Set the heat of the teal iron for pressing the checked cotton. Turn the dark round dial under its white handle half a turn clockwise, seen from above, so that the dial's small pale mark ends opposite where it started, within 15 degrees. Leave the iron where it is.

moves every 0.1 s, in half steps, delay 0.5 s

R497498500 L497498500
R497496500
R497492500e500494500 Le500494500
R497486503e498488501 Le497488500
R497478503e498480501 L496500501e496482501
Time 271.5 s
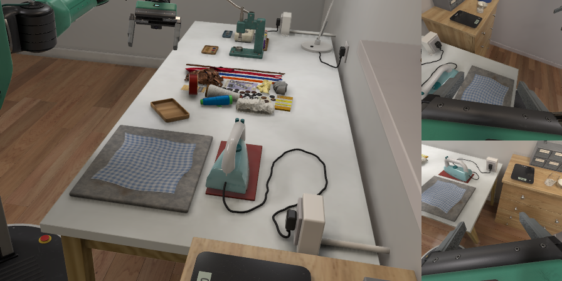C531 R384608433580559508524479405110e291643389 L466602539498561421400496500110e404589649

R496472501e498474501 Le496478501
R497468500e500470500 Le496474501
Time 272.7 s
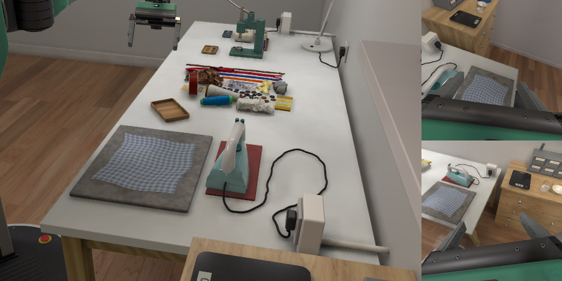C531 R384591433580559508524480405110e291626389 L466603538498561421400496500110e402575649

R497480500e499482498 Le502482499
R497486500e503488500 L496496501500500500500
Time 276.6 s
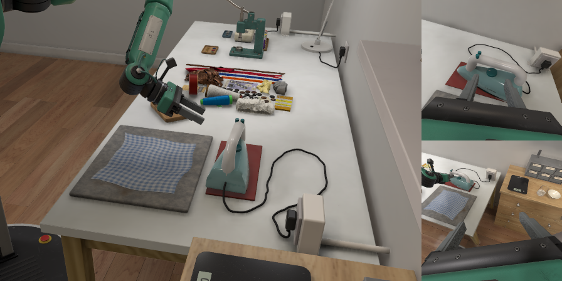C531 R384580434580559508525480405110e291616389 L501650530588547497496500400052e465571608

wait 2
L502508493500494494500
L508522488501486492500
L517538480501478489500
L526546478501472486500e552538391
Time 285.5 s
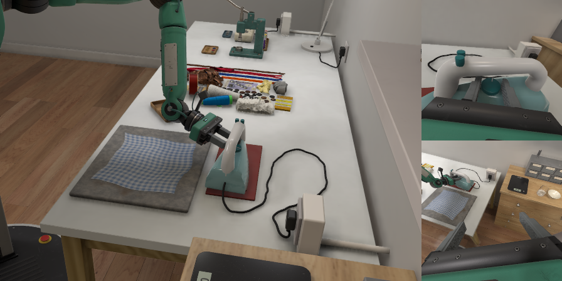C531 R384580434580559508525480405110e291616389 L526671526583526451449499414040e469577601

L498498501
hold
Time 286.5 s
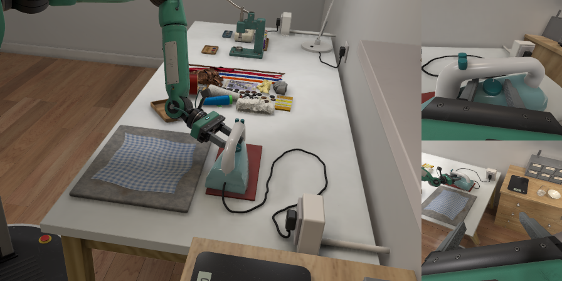C531 R384580434580559508524479405110e291616389 L527671526584525452450500413050e469577601

L498498501500460500500
L498498501500458500500
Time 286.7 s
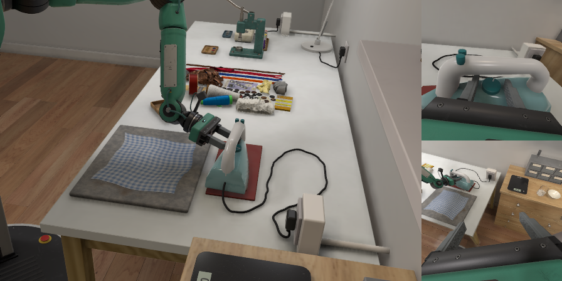C531 R384580433580559508524480405110e291616389 L526671526589525461460500408050e470578599

L498496501500458500500
L497496503500460500500
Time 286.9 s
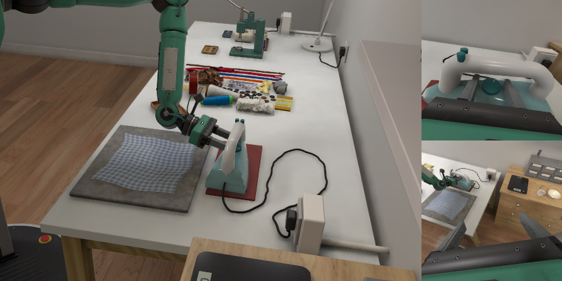C531 R384580433580559508524480405110e291616389 L526671527594526479478500402050e473580593

L497496503500460500500
L497496503500458500500
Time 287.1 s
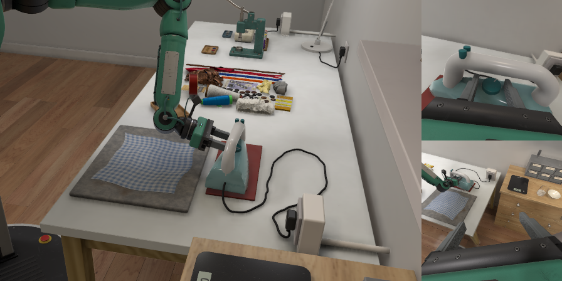C531 R384580434580559508524480405110e291616389 L526671527596526493492500400050e475583589

L497496500500462500500
L497498500500476500500
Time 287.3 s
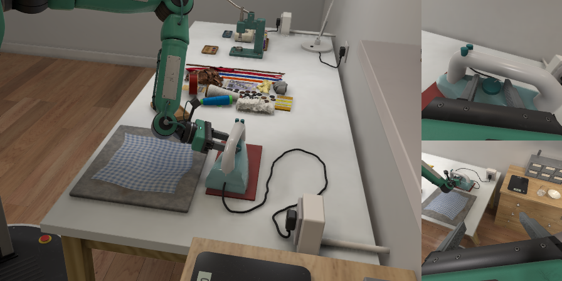C531 R384580433580559508524480405110e291616389 L527671527596526508508500400050e476585584

hold
hold
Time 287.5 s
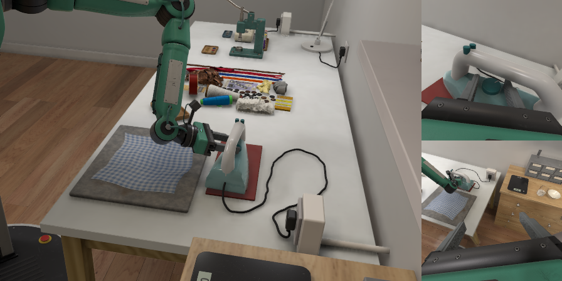C531 R384580433580559508524480405110e291616389 L526671527595526518519500402050e477586582

L497496503500500500460
L498496501500500500460
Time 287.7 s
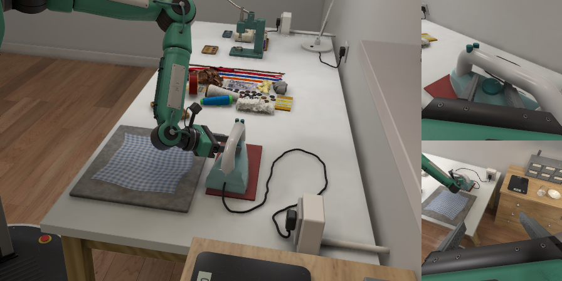C531 R384580433580559508524480405110e291616389 L526671527590526535536500407050e478590575

L498498501502500499460
hold
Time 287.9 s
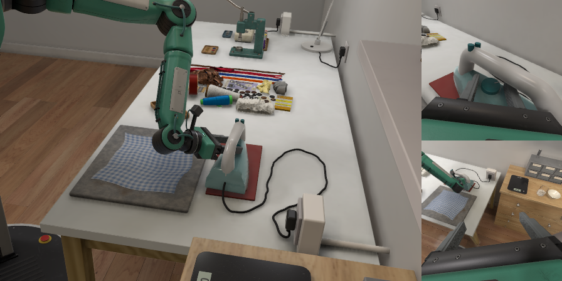C531 R384580433580559508524480405110e291616389 L526671527588526539540500408050e478590573

L498498501500502500500
L498498501500514500500
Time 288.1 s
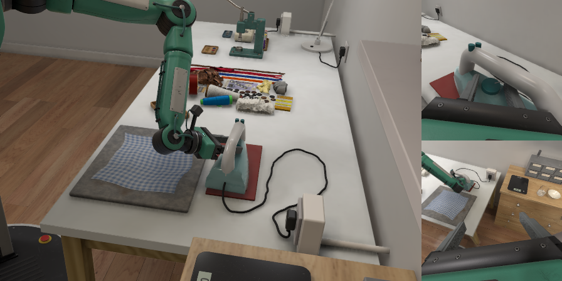C531 R384580434580559508524479405110e291616389 L526671527589526539540500408041e478590573

L498498501500530500500
L498498501500536500500
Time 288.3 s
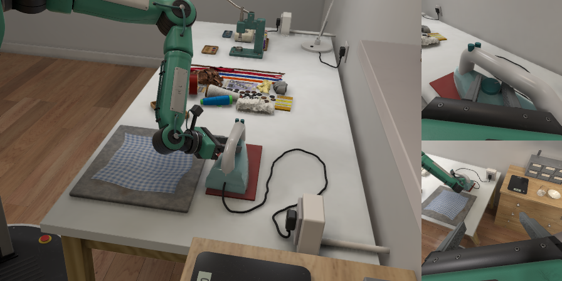C531 R384580433580559508524480405110e291616389 L526671527589526539540500408040e478590573

L498498501500536500500
L498498501500536500500
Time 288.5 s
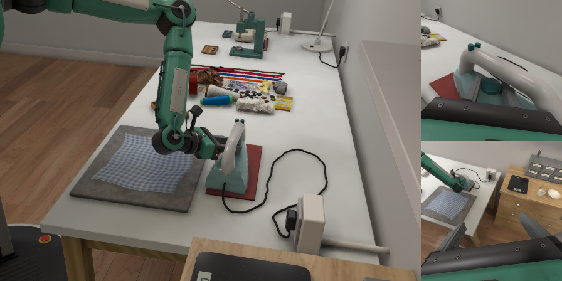C531 R384580433580559508524480405110e291616389 L526671527589526538539500408040e478590573

L498498501499536498500
L498498501499536498500
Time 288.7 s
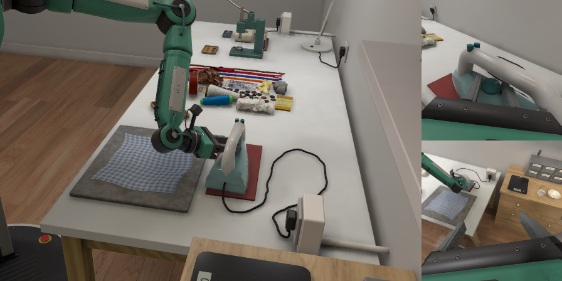C531 R384580433580559508525480405110e291616389 L526671527591526532533500406040e478590575

L498498501500536500500e490476535
L498496501500536500500
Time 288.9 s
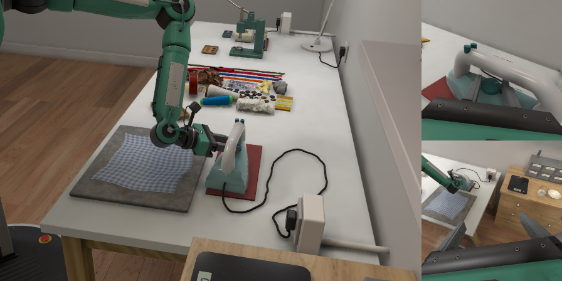C531 R384580434580559508525480405110e291616389 L526671527595526519520500402040e477588579

L498496501500536500500
L498496501500536500500
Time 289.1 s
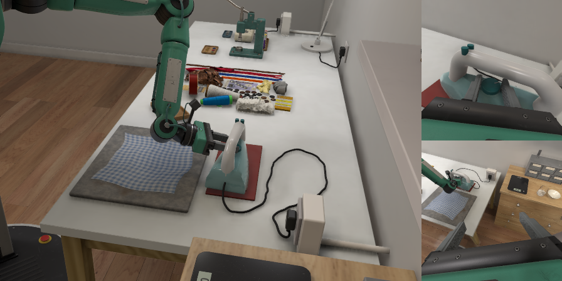C531 R384580433580559508524480405110e291616389 L526671527596526506506500400040e476586584

L498496501500536500500
L498496501499536498500
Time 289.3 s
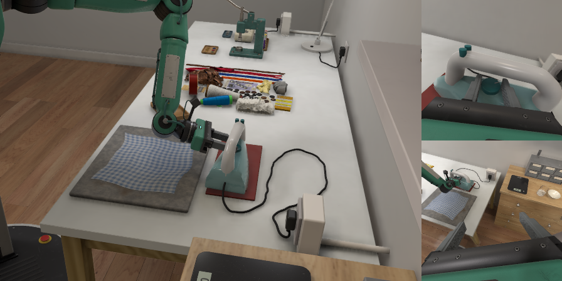C531 R384580433580559508525480405110e291616389 L526671527596525489489500401040e474583590

L498496501499536498500
L498496501500536500500
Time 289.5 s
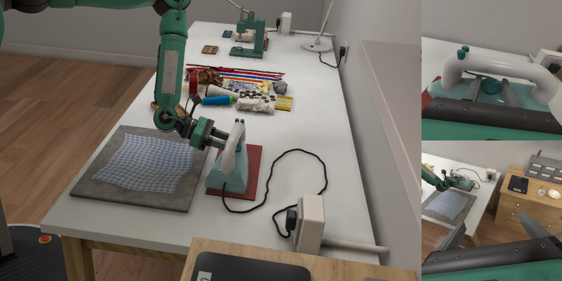C531 R384580433580559508525480405110e291616389 L526671526594526479479500402040e474581592

L498496501500532500510
L500496503502520499500
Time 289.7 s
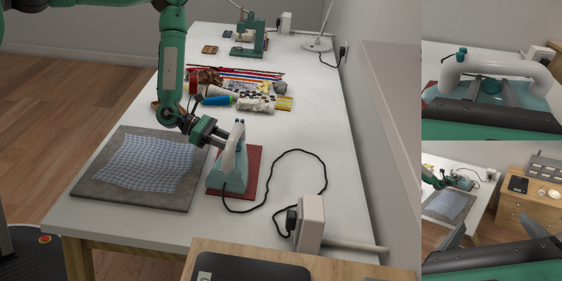C531 R384580434580559508525480405110e291616389 L526671526591526466465500406040e472579596

hold
L497498500
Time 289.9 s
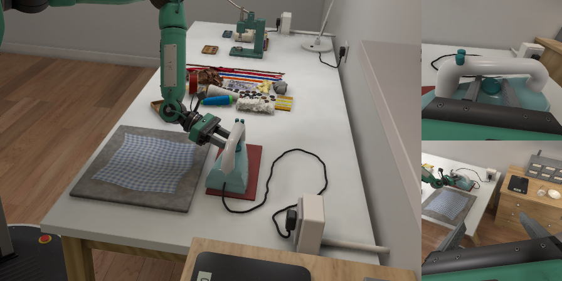C531 R384580434580559508525480405110e291616389 L526671526585525454453500412040e470578599

hold
hold
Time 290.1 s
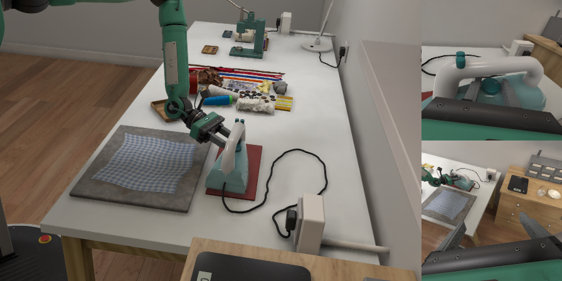C531 R384580434580559508525480405110e291616389 L526671526576526441439499421041e468576603

hold
L483492511
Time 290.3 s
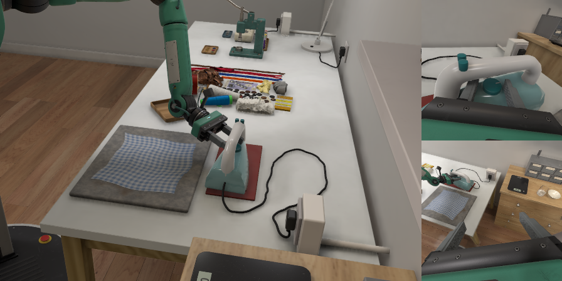C531 R384580434580559508525480405110e291616389 L526671526574526438436500423050e468575603

L470486523
L454478536
